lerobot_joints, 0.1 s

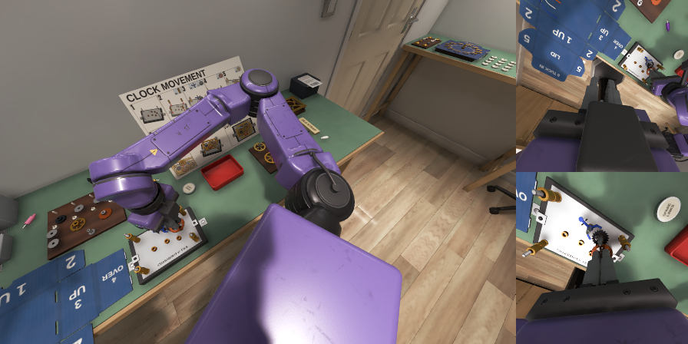R joints 105 41 85 126 68 106 32, 366 -85 80, 0 0 -100, 32 -95 0, 6. L joints 157 36 58 99 2 -121 92, 406 156 316, 0 1 -100, 0 -100 -1, 18. Torso joints 673. Base. Head -59 54. Camera 88 -63 529, 30 -50 -81, -86 -52 0
{"right_j1.pos": 104.8, "right_j2.pos": 41.1, "right_j3.pos": 85.2, "right_j4.pos": 125.6, "right_j5.pos": 68.2, "right_j6.pos": 106.2, "right_j7.pos": 31.6, "right_grip.pos": 6, "left_j1.pos": 156.6, "left_j2.pos": 36.3, "left_j3.pos": 57.8, "left_j4.pos": 99.2, "left_j5.pos": 2.0, "left_j6.pos": -120.6, "left_j7.pos": 91.8, "left_grip.pos": 19, "t1.pos": 672.6, "forward.pos": 0.0, "left.pos": 0.0, "turn_left.pos": 0.0, "pan.pos": -58.9, "tilt.pos": 53.9}

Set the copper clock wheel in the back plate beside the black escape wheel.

{"right_j1.pos": 104.6, "right_j2.pos": 41.1, "right_j3.pos": 85.0, "right_j4.pos": 125.7, "right_j5.pos": 68.0, "right_j6.pos": 105.9, "right_j7.pos": 31.8, "right_grip.pos": 0, "left_j1.pos": 156.6, "left_j2.pos": 36.3, "left_j3.pos": 57.8, "left_j4.pos": 99.2, "left_j5.pos": 2.0, "left_j6.pos": -120.6, "left_j7.pos": 91.8, "left_grip.pos": 19, "t1.pos": 672.6, "forward.pos": 0.0, "left.pos": 0.0, "turn_left.pos": 0.0, "pan.pos": -58.8, "tilt.pos": 53.9}
